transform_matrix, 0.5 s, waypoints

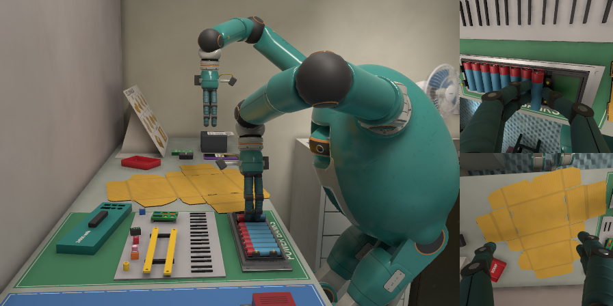R 465 -130 211, 0 0 -100, 0 100 0, 126, tips 0 -75 146, 12 74 147, -12 74 147. L 384 249 41, -1 26 -97, 0 -97 -26, 13, tips 0 16 145, 12 -14 147, -12 -14 147. Base. Camera 538 1155 386, -11 -97 -22, -99 10 3
right matrix: -1.000 0.000 0.001 0.465 0.000 1.000 0.000 -0.130 -0.001 0.000 -1.000 0.211; gripper: 0.126; thumb: 0.000 -0.075 0.146; index: 0.012 0.074 0.147; middle: -0.012 0.074 0.147
left matrix: 1.000 0.001 -0.010 0.384 0.003 -0.966 0.257 0.249 -0.009 -0.257 -0.966 0.041; gripper: 0.013; thumb: 0.000 0.016 0.145; index: 0.012 -0.014 0.147; middle: -0.012 -0.014 0.147
base: 0.000 0.000 0.000

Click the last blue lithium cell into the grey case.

right matrix: -1.000 -0.001 0.001 0.465 -0.001 1.000 0.000 -0.130 -0.001 0.000 -1.000 0.210
left matrix: 1.000 0.002 -0.003 0.384 0.003 -0.983 0.182 0.248 -0.002 -0.182 -0.983 0.046; gripper: 0.020; thumb: 0.000 0.019 0.145; index: 0.012 -0.019 0.147; middle: -0.012 -0.019 0.147
